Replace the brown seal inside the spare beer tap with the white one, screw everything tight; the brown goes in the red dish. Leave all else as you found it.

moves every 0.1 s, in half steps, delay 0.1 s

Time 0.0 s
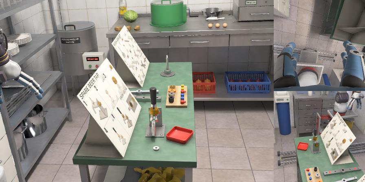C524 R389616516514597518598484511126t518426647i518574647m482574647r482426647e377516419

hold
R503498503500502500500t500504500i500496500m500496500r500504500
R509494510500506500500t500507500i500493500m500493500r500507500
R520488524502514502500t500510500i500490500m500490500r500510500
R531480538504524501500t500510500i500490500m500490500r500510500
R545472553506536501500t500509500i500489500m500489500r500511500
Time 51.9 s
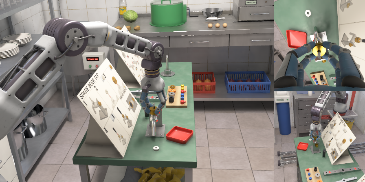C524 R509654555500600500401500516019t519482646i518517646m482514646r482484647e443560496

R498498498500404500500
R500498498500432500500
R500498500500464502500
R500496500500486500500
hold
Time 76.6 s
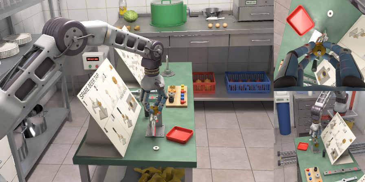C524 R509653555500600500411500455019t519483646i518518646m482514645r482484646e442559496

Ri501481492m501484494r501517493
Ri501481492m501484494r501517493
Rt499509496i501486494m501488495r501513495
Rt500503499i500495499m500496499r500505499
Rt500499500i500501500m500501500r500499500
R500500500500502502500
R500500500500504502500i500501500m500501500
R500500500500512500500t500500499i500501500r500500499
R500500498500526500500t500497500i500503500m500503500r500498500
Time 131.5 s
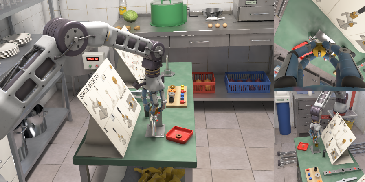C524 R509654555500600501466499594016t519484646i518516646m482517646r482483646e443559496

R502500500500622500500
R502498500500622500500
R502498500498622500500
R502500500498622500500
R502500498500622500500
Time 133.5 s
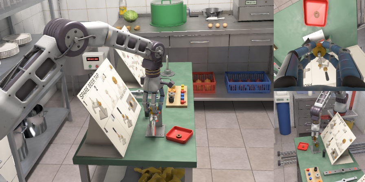C524 R509654555500600500446500416015t519484646i518515646m482517646r482483646e443560496

R500498500500502500500
Rr500513495
hold
Rt500507498i500490497m500490497r500510497
Rt500502499i500497499m500497499r500504499
Rt500499500i500501500m500501500r500499500
R500500500500498500500
R500500500500496500500t500499500m500501500r500499500
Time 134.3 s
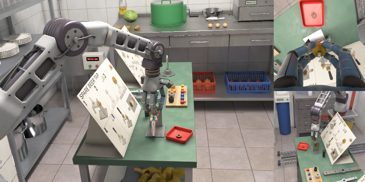C524 R509654555500600500445500417019t519482646i518517647m482519647r482481647e443560496

R500500500500488500500t500499500i500501500r500499500
R500500500500476500500t500497500i500503500m500503500r500497500
R500500500500454500500t499492500i500509500m500507500r500493500
R500500500500430500500i500510499m500508499
R500500500502406500500t500496500i500506500m500505500
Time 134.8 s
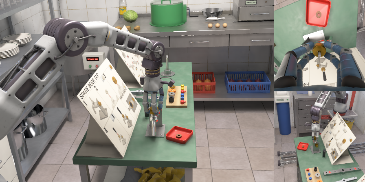C524 R509654555500600500474500403033t518475646i518524647m482524647r482476647e443560496

R500500500502390500500t500499500i500502500m500502500r500499500
R500500500500382500500
R500502500500378500500i500499500m500499500
R500500500500378502500
R500500500502378502500
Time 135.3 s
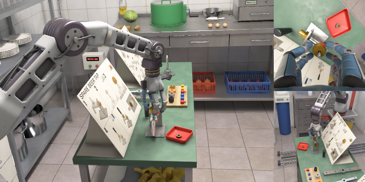C524 R509654555500600500569500428036t518474646i518526647m482526647r482474647e443560496

R500500500502378500500
R500500498502378500500
R500500500500378500500
R500500500500380500500
R500500500500380500500
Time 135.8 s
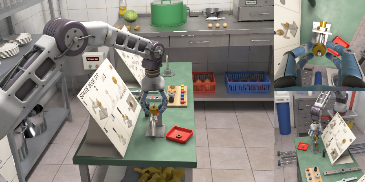C524 R509654555500600500596500527036t518474646i518526647m482526647r482474647e443559496

R500500500500378502500
R500500502500378502500
R500500500502378502500
R500500500502378500500
R500500500502378500500
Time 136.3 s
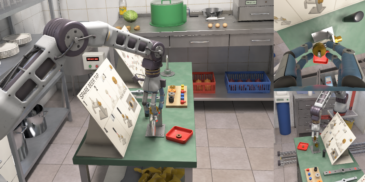C524 R509654555500600500522500598036t518474646i518526647m482526647r482474647e443559496

R500500500500378500500
R500500500500380500500
R500500500500380500500
R500500500502378500500
R500500500502378500500
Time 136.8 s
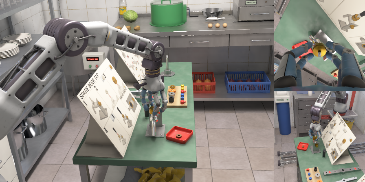C524 R509654555500600500425500566036t518474646i518526647m482526647r482474647e443559496

R500500500500378500500
R500500500500378500500
R500500500500382500500
R500500500500404500500
R500500500500432500500
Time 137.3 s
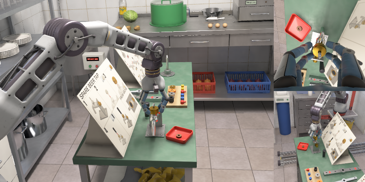C524 R509654555500600500404500471036t518474646i518526647m482526647r482474647e443559496

R500500500500464502500
hold
R500500500500498500500
hold
R500500500t500501500i500498500m500498500r500502500
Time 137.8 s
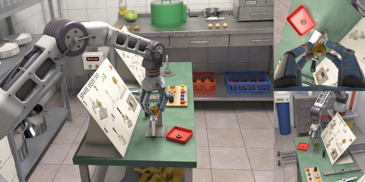C524 R509654555500600500410500456036t518474646i518526647m482526647r482474647e443560496

Rt500504500i500495500m500495500r500506500
hold
Rt500504500i500495500m500495500r500506500
R500500500500502500500t500504500i500495500m500495500r500506500
Rt500504500i500495500m500495500r500506500
Rt500504500i500495500m500498500r500501499
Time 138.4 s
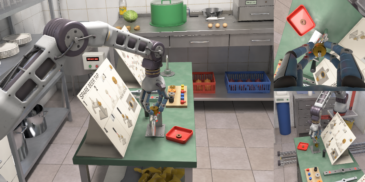C524 R509654555500600500410500457024t518480646i518520647m482520647r482481647e443560496

Rt500504500i500499500m500500499r500500499
R500500500500504500500t500501500i500498499m500497499r500504499
R500500500500512500500t500505498i500490496m500489496r500513496
R500500500500524500500t500509496i500484494m500483494r500518494
R500500500500548500500
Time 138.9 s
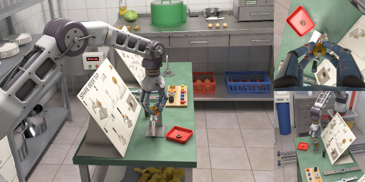C524 R509654555500600500407500464018t518483646i518517646m482518646r482483647e443560496

R500500500500570500500
R500500500500594500500
R500500500498610500500
R500500500498620500500t500509496i500485494m500484494r500517493
R500500500498622500500t500510496i500483493m500482493r500519492
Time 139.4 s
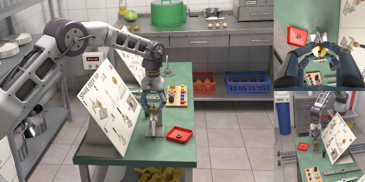C524 R509654555500600500411500545017t519484646i518517646m482517646r482484647e443560496

R500500500500622498500t500512495i500481492m500480492r500521491
R500500500498622498500
R500500500498622500500
R500500500500622500500
R502498500500620500500
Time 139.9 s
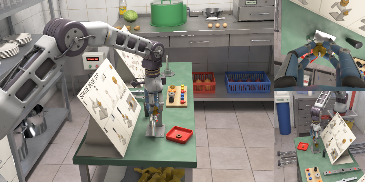C524 R509654555500600500498500600017t519484646i518516646m482517646r482484646e443559496

R502498500498620500500
R500500500498622500500
R500500500500622500500
R500498500500622500500
R500498500498622500500
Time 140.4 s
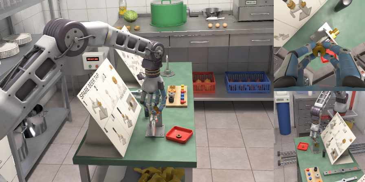C524 R509654555500600500587500550017t519484646i518516646m482516646r482484646e443560496

R500500500498622500500
R500500500500622500500
R500498500500622500500t499512495m501482493r501520492
R500498500498622500500
R500500500498622500500
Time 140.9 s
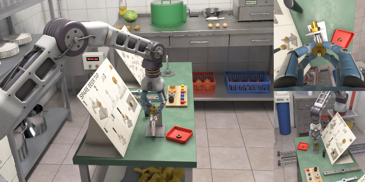C524 R509654555500600500585501447017t519484646i518516646m482516646r482484647e443560496

R500500500498622498500
R500498500498622498500
R500500500500620500500
R500500500500620500500
R502500500500618500500
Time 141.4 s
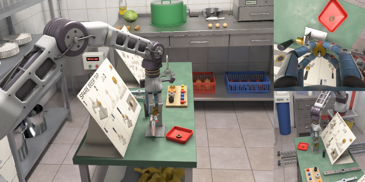C524 R509654555500600501494501400017t519484646i518516646m482516646r482484647e443560496

R502500500498596500500
R500498500498570500500
R500498500500538500500
hold
hold
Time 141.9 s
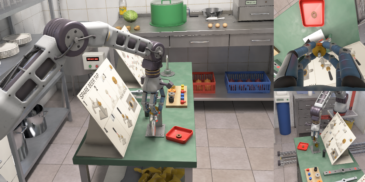C524 R509654555500600501444500417016t519484646i518516646m482517646r482484647e443560496

hold
Rt499512495i501481492m501482492r501520491
Ri501481492m501482492r501520491
R502498500i501481492m501482492r501520491
Ri501481492m501482492r501520491
Ri501481492m501482492r501520491
Ri501481492m501482492r501520491
Ri501481492m502482492r501520491
Rt499509497i501486495m501486495r501515494
Rt500503499i500495499m500495499r500505499
Rt500499500i500501500m500501500r500499500
hold
R502498500500496500500
R502498498500488500500t500499500i500500499m500500499r500500499
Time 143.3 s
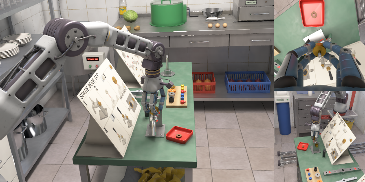C524 R509654555500600501445500416021t519482646i518519646m482519647r482482647e443560496

R502500498500476500500t500497500i500502500m500502500r500498500
R500500500500452500500t500492500i500507499m500507499r500492499
R500500500500430500500i500507500m500508500r500492499
R500500500500406500500t499495501m500507500
R500500500500390500500m500503501r500498500
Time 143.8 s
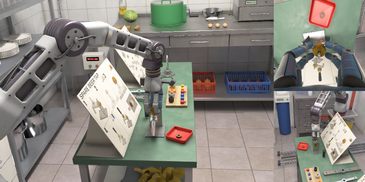C524 R509654555500600500491500400034t519475646i518525646m482526646r482474646e443560496

R500500500502380500500i500501501m500500501
R500500500502378500500m500499500
R500500500502378500500
R498502500500380500500
R500500500500380502500
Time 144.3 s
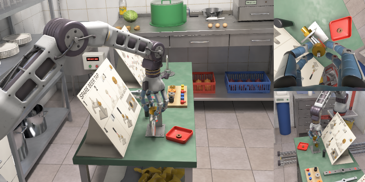C524 R509654555500600500583500444036t518474647i518526647m482526646r482474646e443559496

R500500500500378502500
R500500500502378500500
R500500500502378500500
R500500500502378500500
R500500500500378500500
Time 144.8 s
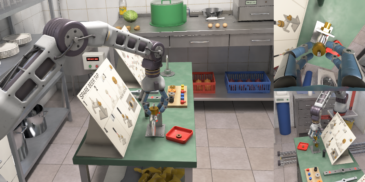C524 R509654555500600500589500547036t518474647i518526647m482526646r482474646e443560496

R500498500500378500500
R500500500500378502500
R500502500500380502500
R500500500502380500500
R500500500502378500500
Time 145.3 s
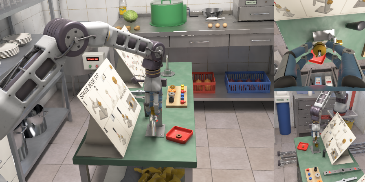C524 R509654555500600500501500600036t518474647i518526647m482526646r482474646e443560496

R500498500500378500500
R500502500500378500500
R500500500500378500500
R500500500502378500500
R500500500502378500500
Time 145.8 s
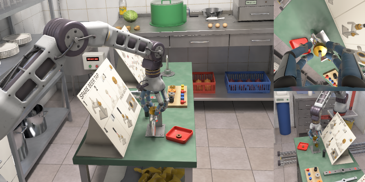C524 R509654555500600500412500548036t518474647i518526647m482526646r482474646e443560496

R500500500500378500500
R500500500500384500500
R500500500500404500500
R500500500500432500500
R500500500500464500500
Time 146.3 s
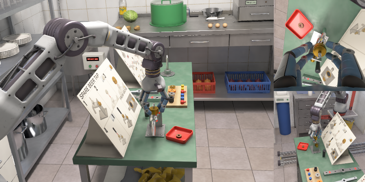C524 R509654555500600500408500461036t518474647i518526647m482526646r482474646e443560496

R500500500500486500500
hold
hold
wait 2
R498502500
hold
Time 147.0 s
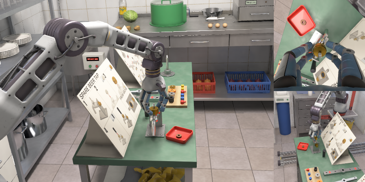C524 R509654555500600500410500456036t518474647i518526647m482526646r482474646e443560496

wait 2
Rt500504500i500496500m500497500r500503500
Rt500506500i500495500m500495500r500504500
R500500500500502500500i500495500r500504500
Rt500506500i500495500m500495500r500504500
Rt500506500i500495500m500495500r500504500
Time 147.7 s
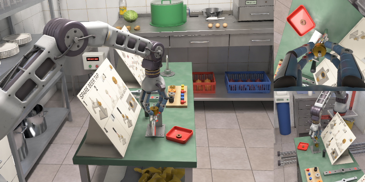C524 R509654555500600500410500457024t518480647i518521647m482521646r482478646e443560496

Rt500506500i500495500r500504500
R500500500500502500500t500501500i500495500m500500501r500504500
R500500500500504500500t500503499i500498499m500498499r500501500
R500502500500512500500t500508497i500491497m500490497r500508498
R500502500500524500500t500513494i500484493m500482493r500515494
